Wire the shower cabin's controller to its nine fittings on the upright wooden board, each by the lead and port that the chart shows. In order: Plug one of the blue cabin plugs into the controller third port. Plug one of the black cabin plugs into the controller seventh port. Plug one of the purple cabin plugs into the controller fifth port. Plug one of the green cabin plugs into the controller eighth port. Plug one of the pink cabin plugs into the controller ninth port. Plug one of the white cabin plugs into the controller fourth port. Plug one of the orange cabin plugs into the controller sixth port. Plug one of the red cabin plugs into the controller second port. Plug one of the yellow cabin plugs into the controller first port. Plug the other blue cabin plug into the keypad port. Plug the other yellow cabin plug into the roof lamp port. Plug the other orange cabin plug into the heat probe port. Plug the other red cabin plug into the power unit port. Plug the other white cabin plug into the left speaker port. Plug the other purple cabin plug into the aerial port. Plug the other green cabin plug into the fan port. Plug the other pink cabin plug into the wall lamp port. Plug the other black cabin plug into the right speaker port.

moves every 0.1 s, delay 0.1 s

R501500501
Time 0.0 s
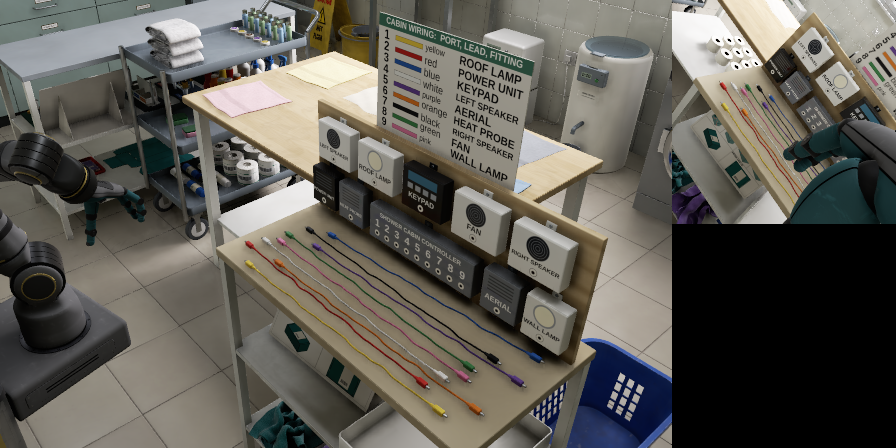C534 R410664488500600500559500580081t513490603i518589604m503590605e335650500

Rm500499500
Ri498500500m500484499
Ri496500500m500463488
Ri496500500m501452468
Ri497500500m502463463
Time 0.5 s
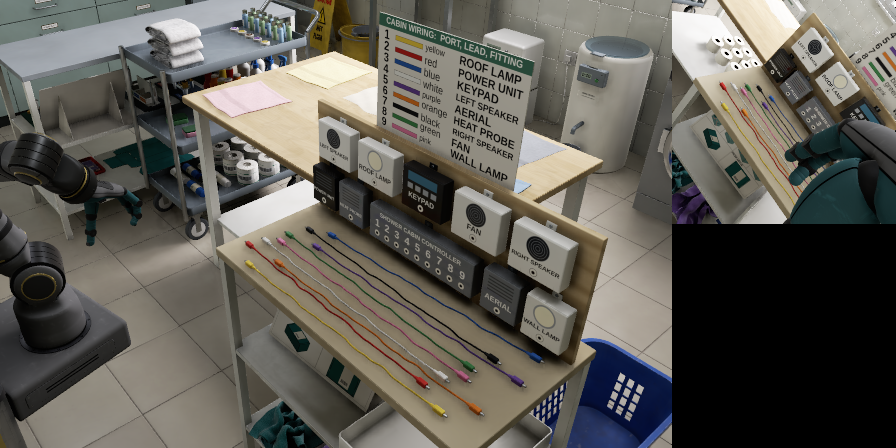C534 R410664488500600500559500580074t513490603i515589604m503564600e335650500

Rm502482472
Rm501495487
Rm500498494
Rm500500495
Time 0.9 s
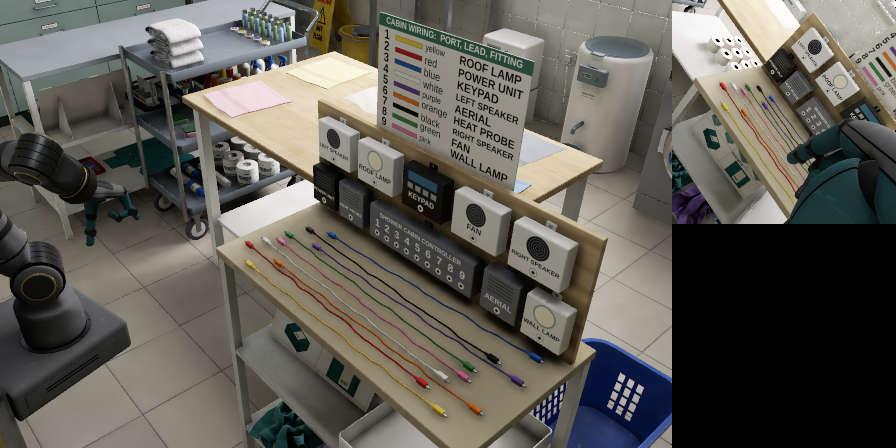C534 R410664488500600500559500580060t513490603i513589604m505536566e335650500

R501497501
R501490501e501491500
R501482501e500482500
R501477501e499476500
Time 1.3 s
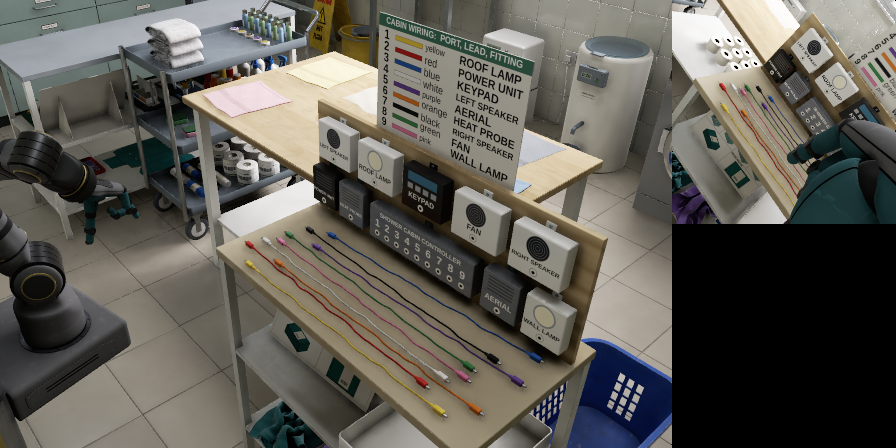C534 R410662488500600500559500580061t513489603i513589604m505537562e335649500

R501480501e499478500
hold
hold
hold
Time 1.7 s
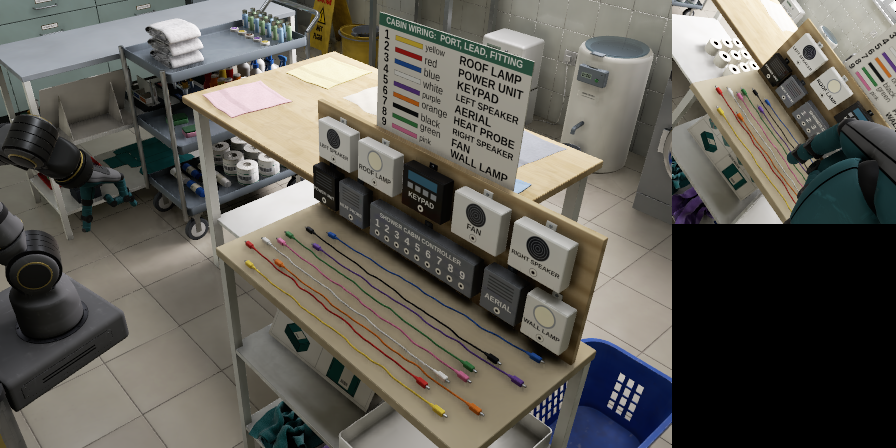C534 R409657488500600500559500580061t513489603i513589604m505537562e335642500

hold
B500499500
B501494500
B503485501
B506474502
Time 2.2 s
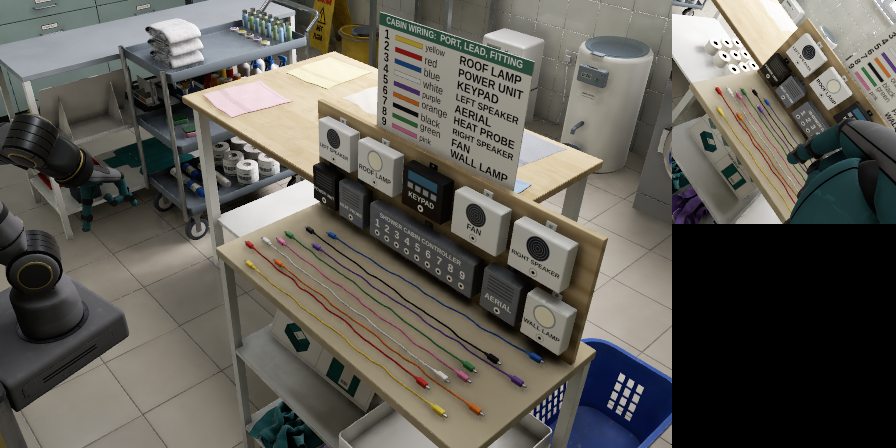C534 R410656488500600500559500580061t513489603i513589604m505537562e336642500

B508464503
B510454504
B512446505
B513439505
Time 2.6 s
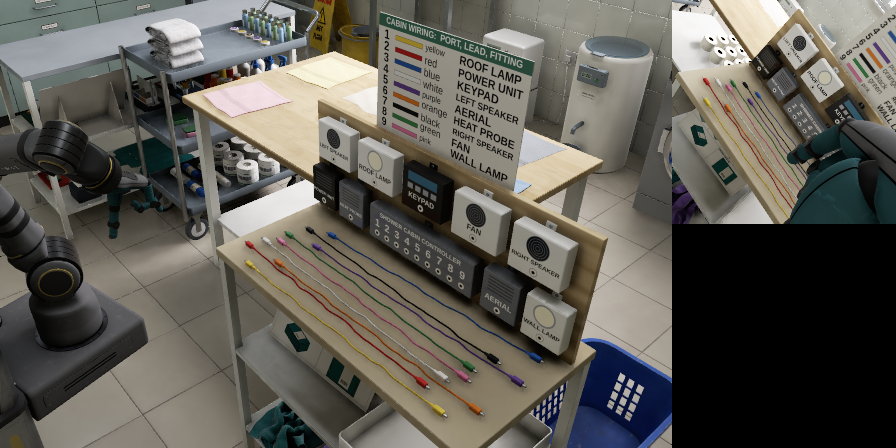C534 R425656482500600500559500581061t513489603i513589604m505537562e348642495

R503500500 B514434505
B515430506
B516428506
B516428506
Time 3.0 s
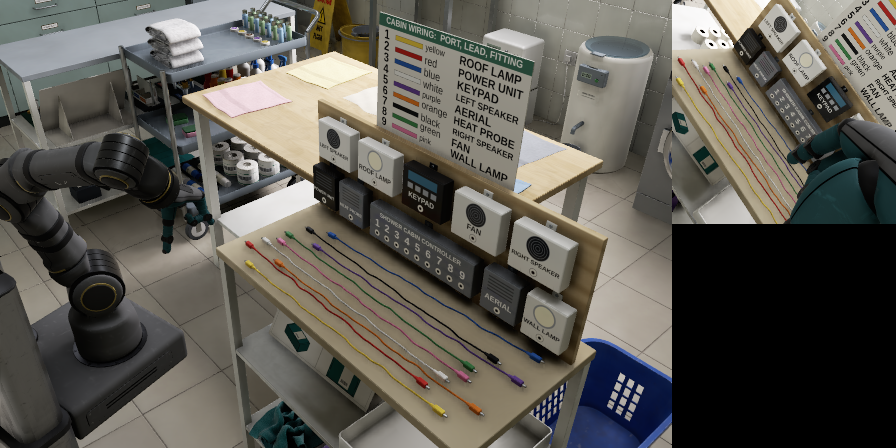C534 R451656472500600500557500582061t513489603i513589604m505537562e373642484

B515430506
B514433506
B513438505
B512444504
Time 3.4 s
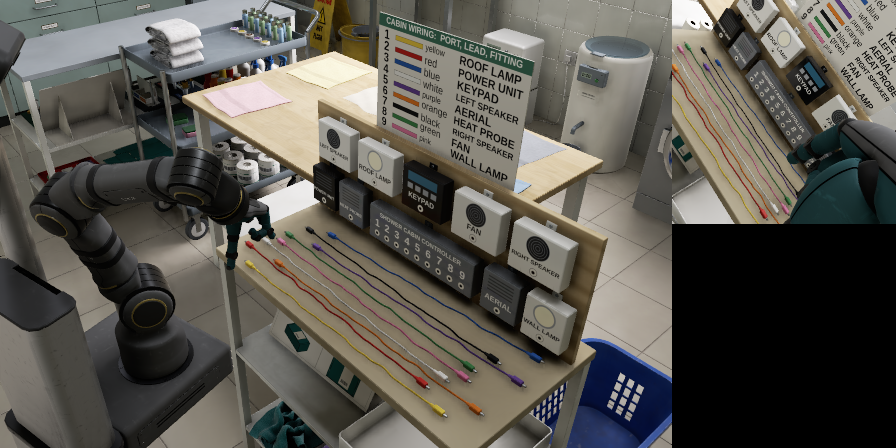C534 R477657462500600500556500583061t513489603i513589604m505537562e399642472

B510452504
B508461503
B506472502
B504482502
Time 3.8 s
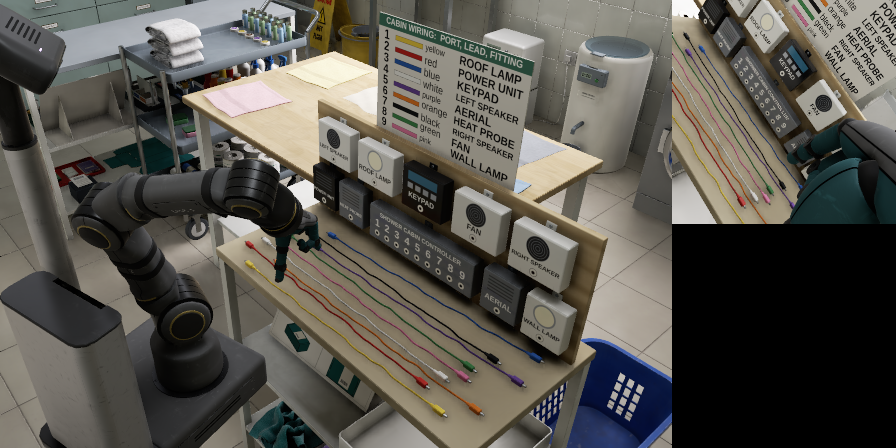C534 R495657455500600500555500583061t513489603i513589604m505537562e418642464

hold
hold
hold
hold
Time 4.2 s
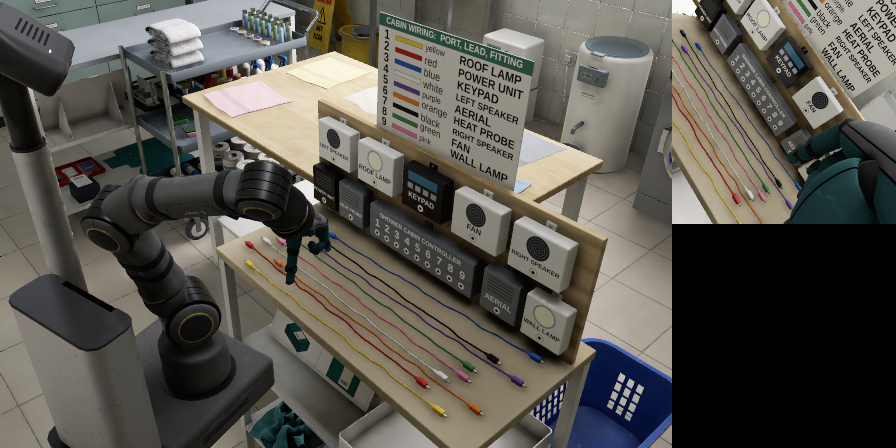C534 R498656455500600500555500584061t513489603i513589604m505537562e423642463

hold
R503504511501500501500
R503509523501501502500t500506502i500494502
R505517539502501503500t500502501i500498501
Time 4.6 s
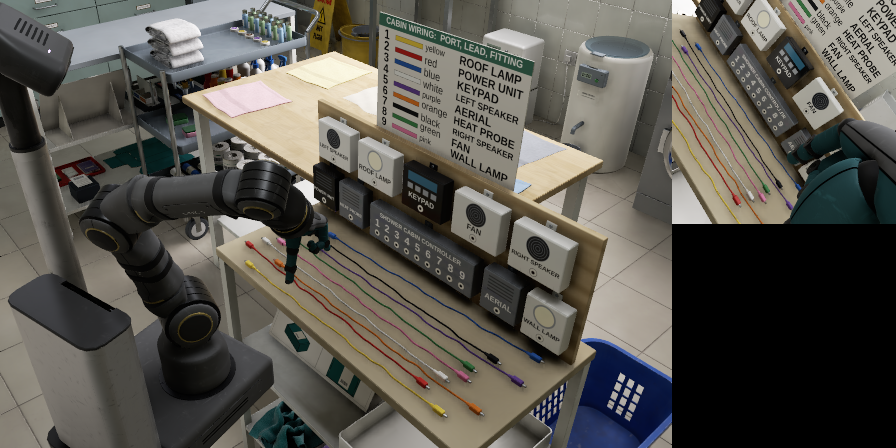C534 R498658457499600501555500583059t513490603i513588604m505537562e422643463

R507523553503502504500t500507501i500494501
R508529565504502505500i500495500
R509533574505502505500t500507500i500493500
R509535578506502506500t500510500i500493499
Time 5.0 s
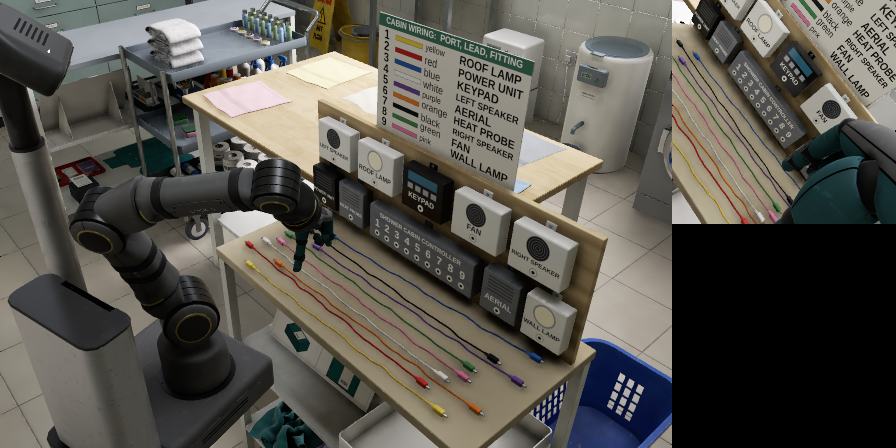C534 R499665472495600503557500582050t513495604i513579607m505537562e418644463

R510536580506502506500
R510536581506503506500t500506499i500493499
R510537581506503505500t500509500i500489500
R509537581506503506500t500511500i500489500
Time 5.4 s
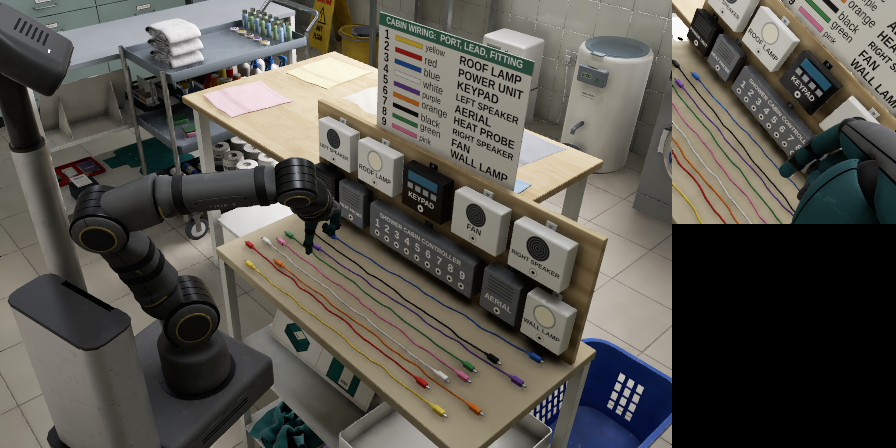C534 R501676498488599509559500581036t513505605i513572605m505537562e417644464

R508538580507502506500t500510500i500489500
R508539580507502506500t500508500i500495500
R507540579507503507500t500509500i500495500
R506541579507503507500t500502499i500495499
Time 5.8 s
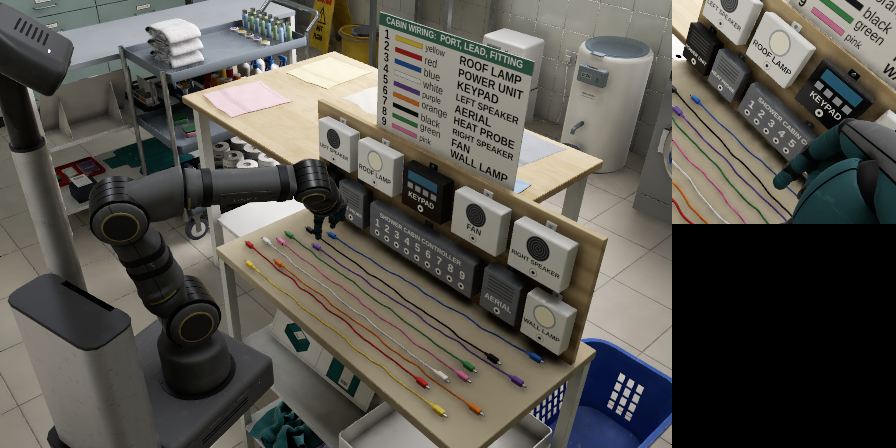C534 R502690527480597516561499579018t513517605i513560606m505537562e425641468

R505542578508504508500t500510498i501486497m500500498
R503544578508504508500t499503500i499497500m500500501
R503545577509504508500t500507499i500495499m499500500
R502546577509504508500t502516495i502488495m500500498
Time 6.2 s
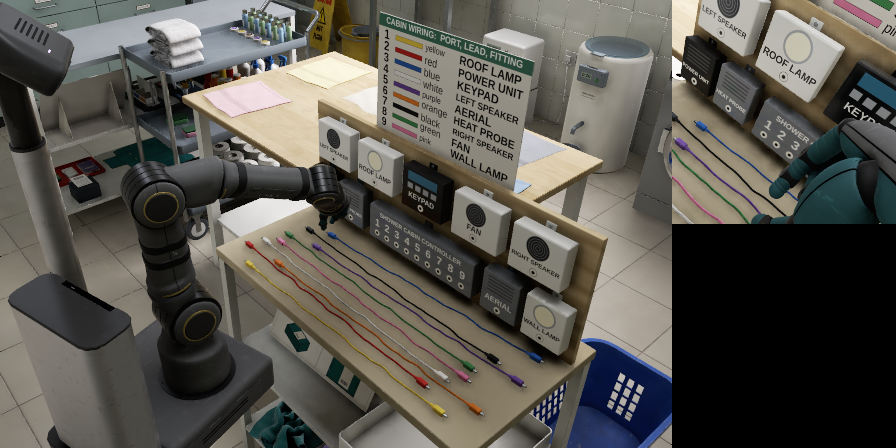C534 R502701549473593523564499577008t513523604i513552605m505536562e435639474

R501546576509504508500t500501500i500499500m500500501
R500547575509504509500t500496501i499506502m500500501
R500547575509504509500t499491503
R500547575509504509500
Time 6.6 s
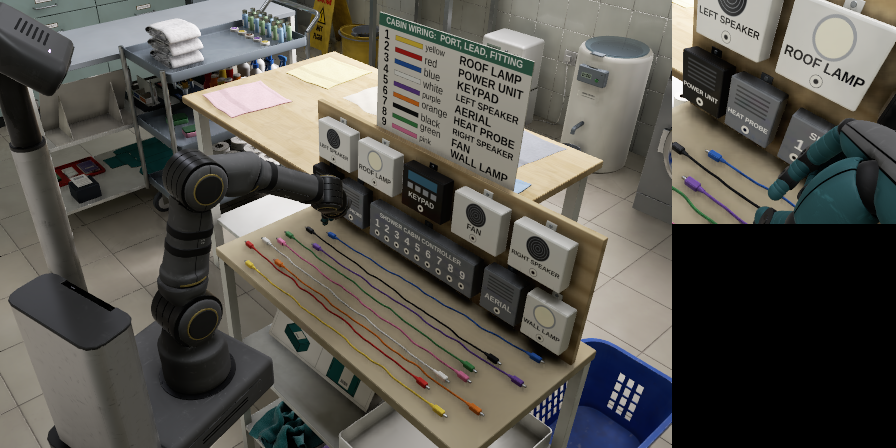C534 R501716573465588532567499575005t513527604i513552605m505536562e449640488

R501547574509505508500
R500543569508504508500e542534542
R500538560508504507500e537534536
R501529547506503506500
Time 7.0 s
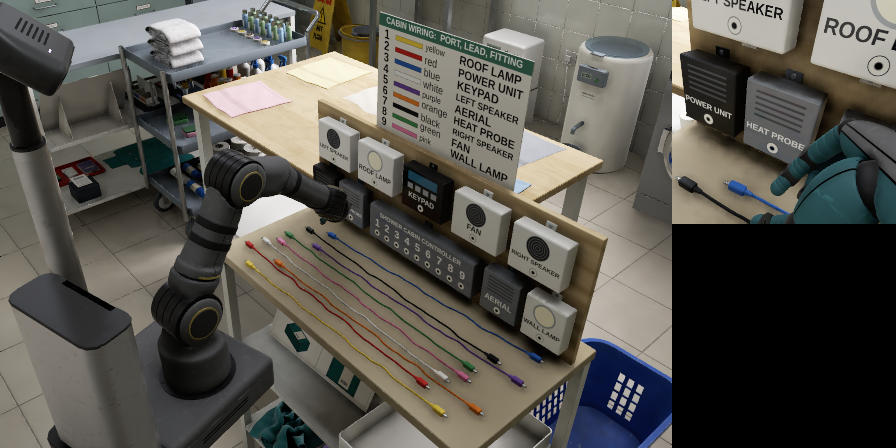C534 R500732599457580541570501571010t513523605i513555605m505537562e465651507

R501521534505503504500
R501512521
hold
hold
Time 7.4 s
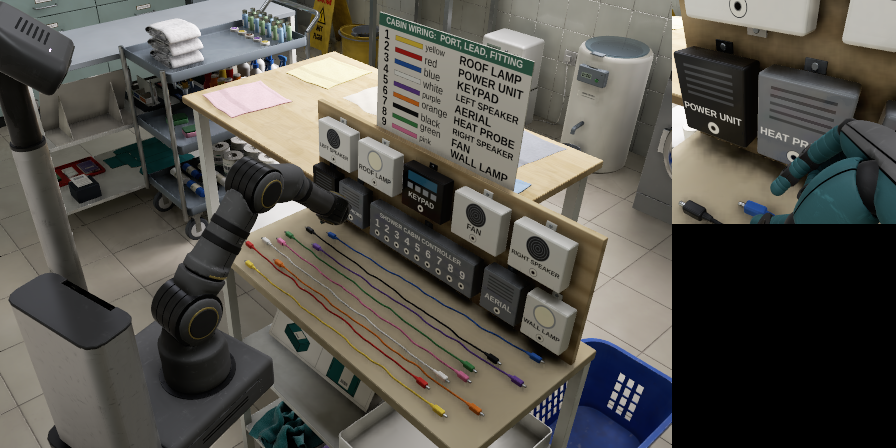C534 R499737608455577545572501570010t513523605i513555605m505537562e469656512

hold
hold
hold
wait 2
R501499499
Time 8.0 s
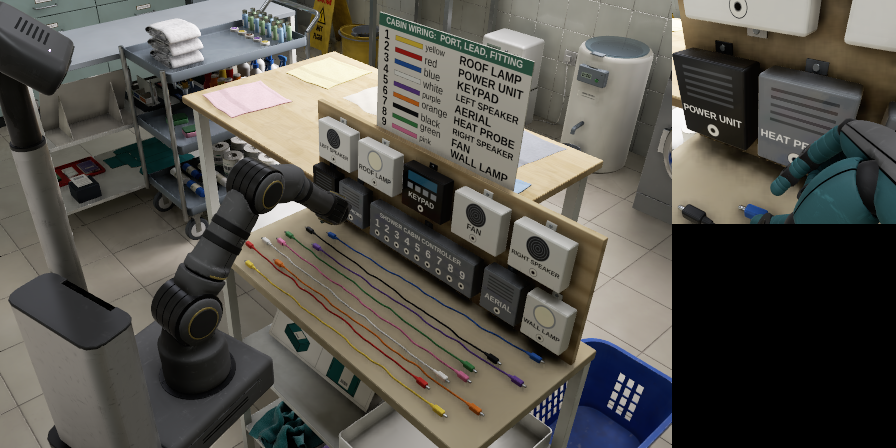C534 R499737608455577546572500570010t513523605i513555605m505537562e470657513

hold
hold
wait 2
R503507503
R507515506
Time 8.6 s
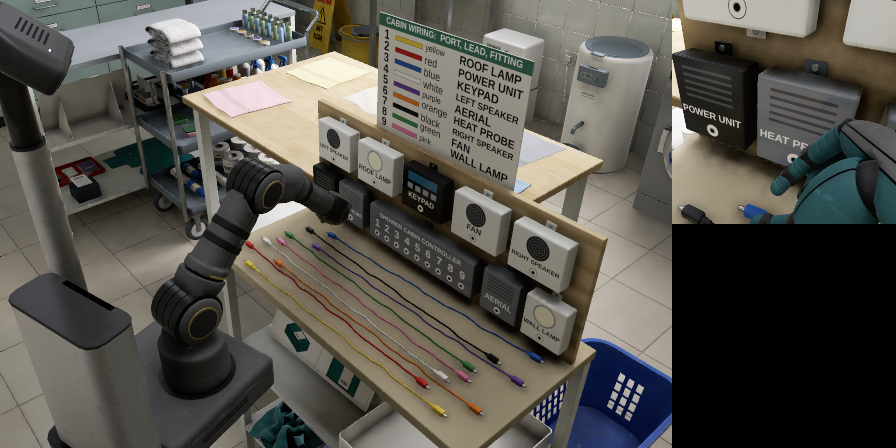C534 R499737608455577546572500570010t513523605i513555605m505537562e470657513

R514531512
R519541516501499500500
R519540515
R515530511
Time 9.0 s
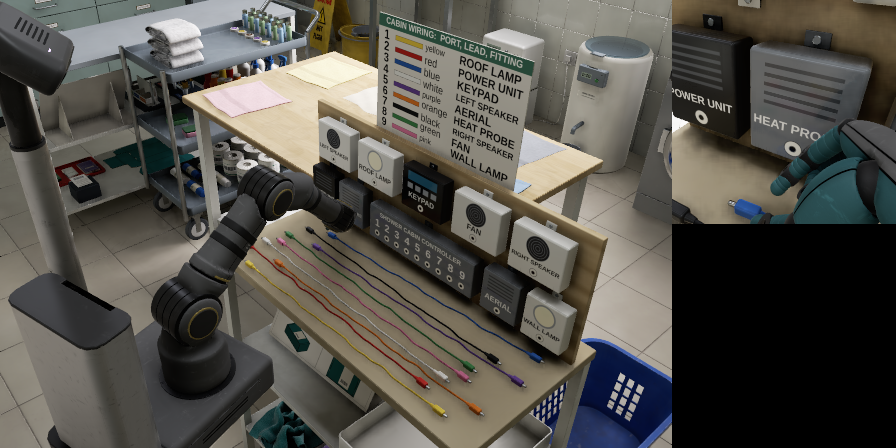C534 R504749613454576546571500570010t513523605i513555605m505537562e476667518

R509516506
hold
hold
hold
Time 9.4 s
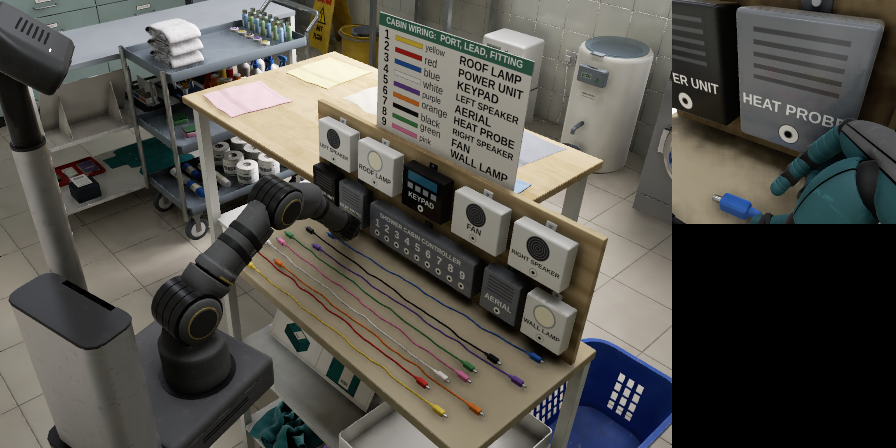C534 R506753614455576546571500570010t513523605i513555605m505537562e478671520

hold
R499505506500501500500
R497511512
R494517516
R492518516
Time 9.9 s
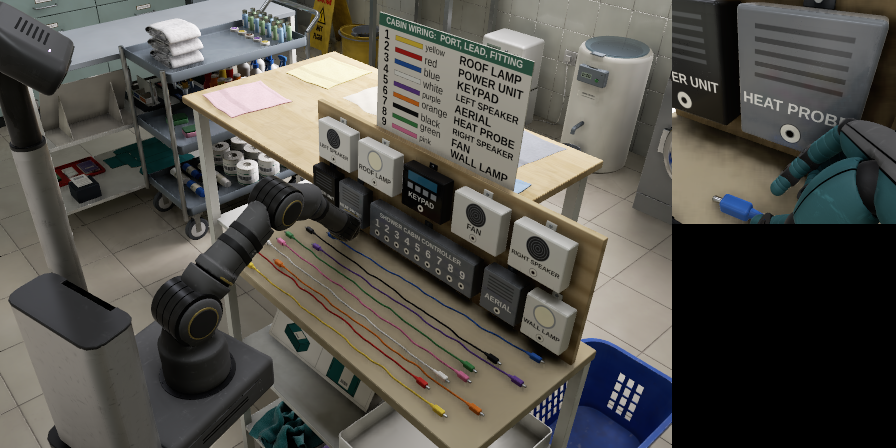C534 R506755616455576546572500570010t513523605i513555605m505537562e478674522

R493516512
R494511507
R497506504
hold
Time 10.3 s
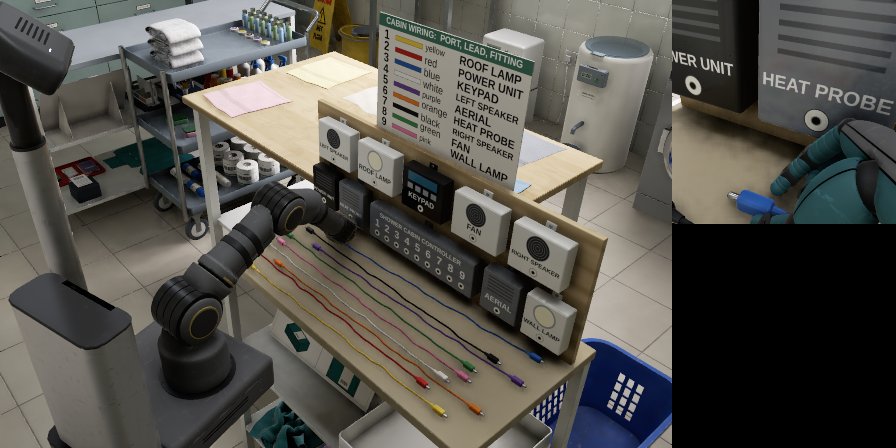C534 R503760620455576546572500570010t513523605i513555605m505537562e478677524

R500501500
Rt499504500i500497500
Rt499506500i500495500
Ri500495500
